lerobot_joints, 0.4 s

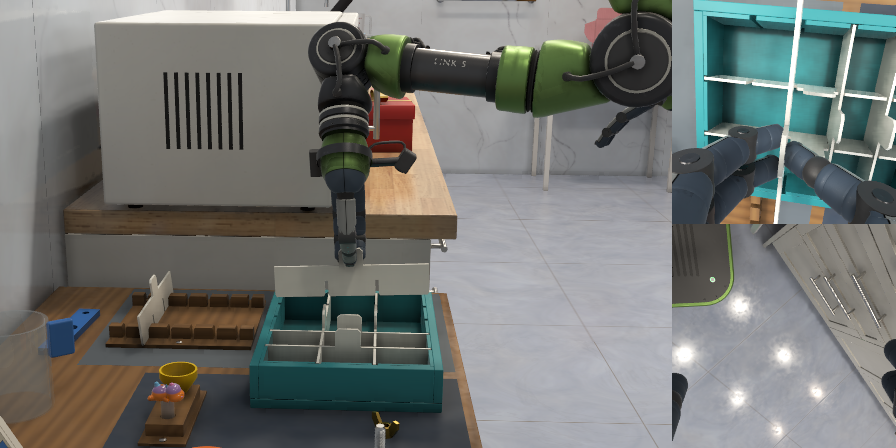R joints -4 -45 134 0 -110 -1, 195 -211 191, 34 3 -94, 94 8 34, 126, tips 0 -75 146, 12 74 147, -12 74 147. L joints 22 -11 104 -33 -104 -81, 333 369 138, 2 -12 -99, -60 79 -11, 0, tips 0 7 144, 12 -7 146, -12 -8 146. Torso joints 816. Base. Camera -370 1245 470, 62 -74 -25, -77 -64 1
{"right_j1.pos": -4.2, "right_j2.pos": -44.5, "right_j3.pos": 134.4, "right_j4.pos": -0.1, "right_j5.pos": -110.0, "right_j6.pos": -0.7, "right_grip.pos": 100, "right_thumb_x.pos": 0.0, "right_thumb_y.pos": -74.9, "right_thumb_z.pos": 145.6, "right_index_x.pos": 11.5, "right_index_y.pos": 73.7, "right_index_z.pos": 146.7, "right_middle_x.pos": -11.5, "right_middle_y.pos": 73.7, "right_middle_z.pos": 146.7, "left_j1.pos": 22.2, "left_j2.pos": -10.5, "left_j3.pos": 104.4, "left_j4.pos": -32.9, "left_j5.pos": -103.9, "left_j6.pos": -81.3, "left_grip.pos": 0, "left_thumb_x.pos": 0.0, "left_thumb_y.pos": 6.6, "left_thumb_z.pos": 144.2, "left_index_x.pos": 11.5, "left_index_y.pos": -7.5, "left_index_z.pos": 146.2, "left_middle_x.pos": -11.5, "left_middle_y.pos": -7.7, "left_middle_z.pos": 146.0, "t1.pos": 816.0, "forward.pos": 0.0, "left.pos": 0.0, "turn_left.pos": 0.0}

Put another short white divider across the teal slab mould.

{"right_j1.pos": -4.2, "right_j2.pos": -44.5, "right_j3.pos": 134.4, "right_j4.pos": -0.1, "right_j5.pos": -110.0, "right_j6.pos": -0.7, "right_grip.pos": 100, "right_thumb_x.pos": 0.0, "right_thumb_y.pos": -74.8, "right_thumb_z.pos": 145.6, "right_index_x.pos": 11.5, "right_index_y.pos": 73.6, "right_index_z.pos": 146.7, "right_middle_x.pos": -11.5, "right_middle_y.pos": 73.6, "right_middle_z.pos": 146.7, "left_j1.pos": 21.5, "left_j2.pos": -10.0, "left_j3.pos": 102.6, "left_j4.pos": -33.8, "left_j5.pos": -103.5, "left_j6.pos": -80.3, "left_grip.pos": 0, "left_thumb_x.pos": 0.0, "left_thumb_y.pos": -10.4, "left_thumb_z.pos": 135.2, "left_index_x.pos": 11.5, "left_index_y.pos": 9.5, "left_index_z.pos": 138.2, "left_middle_x.pos": -11.5, "left_middle_y.pos": 7.7, "left_middle_z.pos": 138.5, "t1.pos": 816.0, "forward.pos": -0.1, "left.pos": -0.3, "turn_left.pos": 0.0}
